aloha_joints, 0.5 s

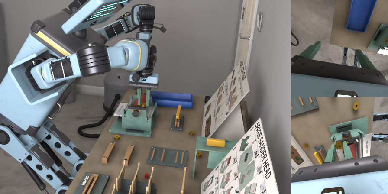R joints 152 34 -108 112 111 -80 163, 459 -132 134, 1 1 -100, -100 0 -1, 22. L joints 142 63 -78 125 -66 108 -113, 386 281 211, 0 0 -100, 0 -100 0, 110. Torso joints 316. Base. Camera 699 -1559 752, -15 91 -38, 98 18 4
[2.470, 1.097, -1.355, 2.174, -1.148, 1.886, -1.979, 1.00, 2.650, 0.598, -1.884, 1.961, 1.938, -1.399, 2.836, 0.20, 0.316, 0.000, 0.000, 0.000]

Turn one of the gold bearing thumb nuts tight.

[2.470, 1.097, -1.355, 2.174, -1.148, 1.886, -1.979, 1.00, 2.649, 0.598, -1.884, 1.961, 1.938, -1.399, 2.836, 0.30, 0.316, 0.000, 0.000, 0.000]
